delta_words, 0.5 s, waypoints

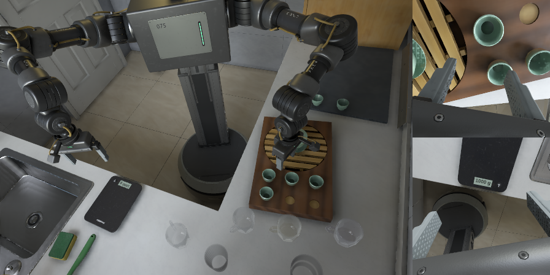R -523 712 517, 0 100 0, -100 0 -1, 110. L 153 855 535, 0 100 -1, -71 -1 -71, 62. Base. Camera 1010, -12 78 61, 99 16 0

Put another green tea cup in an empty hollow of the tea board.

R right 0 L right 127 down 22 away 136 tipaway 0 B500500500
